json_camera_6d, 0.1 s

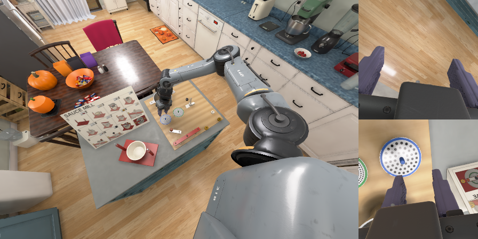R -116 -47 842, -20 57 80, -79 39 -47, 40. L -369 445 234, 0 45 89, 45 -80 40, 94. Base. Head -63 63. Camera 1741, 0 -45 -89
{"right": {"position": [-0.116, -0.047, 0.842], "rotation": [0.582, 0.723, -0.371, -0.789, 0.393, -0.472], "gripper": 0.040}, "left": {"position": [-0.369, 0.445, 0.234], "rotation": [-0.892, -0.404, 0.204, 0.452, -0.796, 0.403], "gripper": 0.094}, "base": [0.000, 0.000, 0.000], "head": [-1.101, 1.101]}

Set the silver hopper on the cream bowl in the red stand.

{"right": {"position": [-0.095, -0.089, 0.861], "rotation": [0.457, 0.791, -0.406, -0.849, 0.251, -0.466], "gripper": 0.040}, "left": {"position": [-0.369, 0.445, 0.234], "rotation": [-0.892, -0.403, 0.205, 0.452, -0.795, 0.404], "gripper": 0.094}, "base": [0.000, 0.000, 0.000], "head": [-1.099, 1.100]}
